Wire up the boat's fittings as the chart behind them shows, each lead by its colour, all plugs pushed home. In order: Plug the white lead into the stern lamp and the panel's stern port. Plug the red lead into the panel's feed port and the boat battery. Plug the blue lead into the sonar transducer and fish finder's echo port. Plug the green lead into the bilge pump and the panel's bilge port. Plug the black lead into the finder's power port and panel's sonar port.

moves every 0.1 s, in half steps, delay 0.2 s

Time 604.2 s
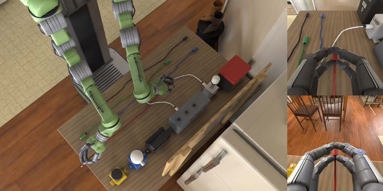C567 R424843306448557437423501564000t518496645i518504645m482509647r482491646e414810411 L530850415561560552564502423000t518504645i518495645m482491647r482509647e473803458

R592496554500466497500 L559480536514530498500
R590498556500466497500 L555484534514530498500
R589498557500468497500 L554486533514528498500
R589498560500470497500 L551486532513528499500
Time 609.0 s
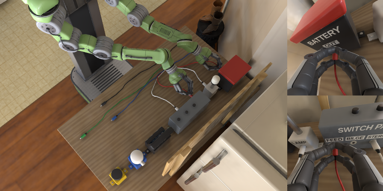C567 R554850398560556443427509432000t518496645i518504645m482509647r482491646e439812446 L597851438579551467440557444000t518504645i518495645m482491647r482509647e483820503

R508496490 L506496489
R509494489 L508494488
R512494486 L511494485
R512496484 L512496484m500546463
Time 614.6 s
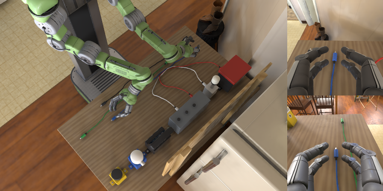C567 R456851370441558444431500573026t518480647i518522647m482521647r482478647e422810437 L565850471560558555567500426024t518518647i518479647m482479647r482521647e478820496

R497520500t500502500i500499500m500498500r500501500 L500522506500506500500t500497499i500502499r500498499
R494520500500498500500t500503499i500496499m500496499r500504499 L500520506500506500500t500498500i500502500m500502500r500498500
R494520500t500513495i500482492m500482492r500518492 L500518503m500501500r500499500
R496518501t500499501i500501501m500500501r500499501 L500516503500504500500
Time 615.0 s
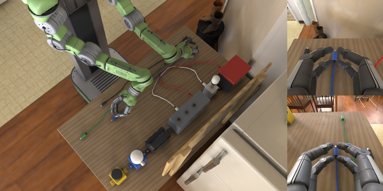C567 R456855369441558444431500572007t518489646i518512645m482511645r482488645e422812437 L565855472562558552564500424010t518512647i518487646m482487646r482513647e477823498

R497514500t500495502i500505503r500495503 L500514503500504500500
R497510500 L500510503
R497508500m500503501 L500506503500502500500
R496504498 L503504506
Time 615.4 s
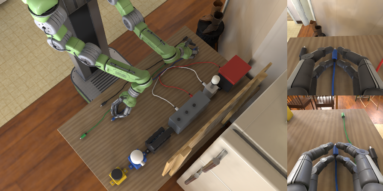C567 R455859369441558444431500572006t518489646i518511646m482510646r482489646e422814437 L566859472563559551562500422008t518512647i518488647m482488647r482512647e476824500

R493502495 L505504506
R489502494 L507502507
R489502494 L507500507
R495502497
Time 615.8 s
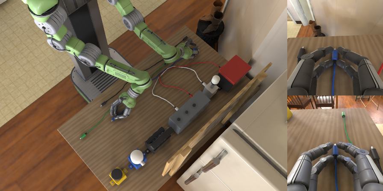C567 R454860368442558444431500572008t518488646i518512647m482511646r482488647e421815437 L567860473564558550562500421008t518512647i518488647m482488646r482512646e476825500

R499502501 L499500501
L497500500
hold
Rm500501500
Rm500501501
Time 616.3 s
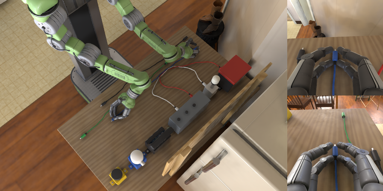C567 R454860368442558443431500572008t518488646i518512647m482511646r482489646e421815437 L567860474564558550562500421008t518512647i518488647m482488646r482512647e476825500

Rt500502500i500497500m500498500r500502500 Lt500496499i500503500m500502500r500498500
Rt500505500i500495500m500496500r500504500 Lt500494499i500505500m500505500r500495500
Ri500495500m500495500r500505500 Lt500494500i500505500
Rt500505500i500495500m500501500r500499500 Lt500496500i500505500m500499500r500500499
Rt500502499i500496498m500495498r500505498 Lt500497498i500506497m500507497r500493497
Rt500512494i500481490m500480490r500521490 Lt500496497i500508496m500510496r500490496
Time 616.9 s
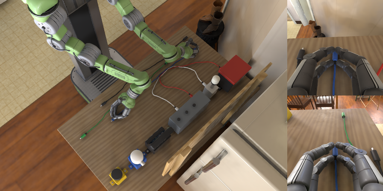C567 R454860368442558443431500572000t518493647i518507647m482511647r482489647e421815437 L567860474564559550562500421000t518506647i518492647m482489647r482511647e476825500

R499502501t500516491i500476485m500473486r500527486 Lt500499499i500504498m500506498r500494498
Rt500509496i500486493m500483493r500517493 Lt500499499i500503498
Rt500519489i500472483m500469482r500530482
R500498500t500530479i500459467m500456466r500544466 L500496500
R503480495t500531478i500458465m500455464r500545464 L503478495
R505458488500498500500 L507456483499502499500
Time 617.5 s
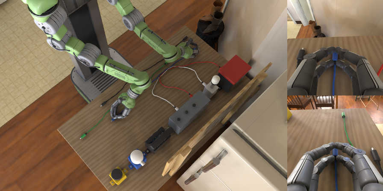C567 R454860368442558444431500572000t518495646i518504645m482509646r482491646e421815437 L567860474564559550562500421000t518507646i518493646m482490647r482510647e476825500

R502442472500490506500t500530479 L498444459497512500500
R494440457499482511500 L484444434497522500500
R486452448499476514500 L467460419494528500500
R480466448501472516500 L458476411493530501500
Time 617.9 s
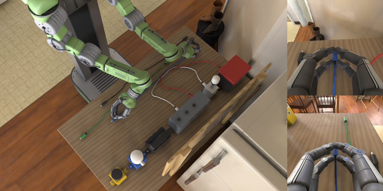C567 R455853365442558442428499570000t518495645i518504645m482509646r482491646e422812436 L568853469565559547559499419000t518507646i518493646m482490647r482510647e477823498

R479478449499470517500 L454488410493532501500
R481482452499470517500 L454490410494534500500
R483486454499470517500 L451494412494534500500
R484486455499470517500 L447496414493532501500
